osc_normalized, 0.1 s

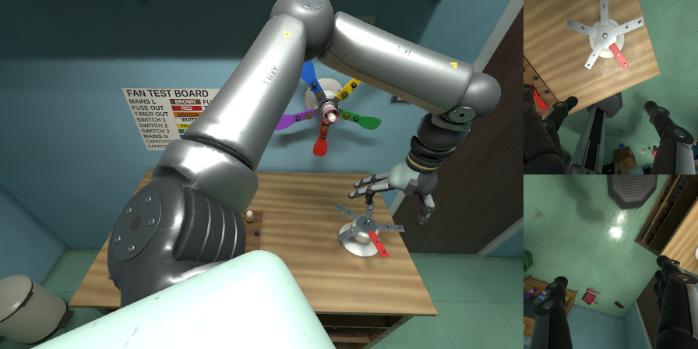R 522 -271 453, 0 0 -100, 0 100 0, 126, tips 0 -75 145, 23 74 147, 0 74 147, -23 74 147. L 556 263 327, 0 0 -100, 52 -86 -1, 100, tips 0 61 146, 23 -102 129, 0 -57 147, -23 -102 129. Base. Head 64 42. Camera 93 75 787, 32 66 -67, 90 -44 0

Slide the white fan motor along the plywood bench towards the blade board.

[0.000, 0.000, 0.000, 0.000, 0.000, 0.000, -1.00, 0.000, 0.000, 0.000, 0.000, 0.000, 0.000, 0.000, 0.000, 0.000, 0.000, 0.000, 0.000, 0.074, 0.087, -0.134, 0.001, 0.002, 0.126, -0.63, 0.000, -0.018, -0.005, 0.000, 0.000, 0.000, 0.000, 0.014, 0.002, 0.000, 0.000, 0.000, 0.000, 0.000, 0.000, 0.000, 0.000]
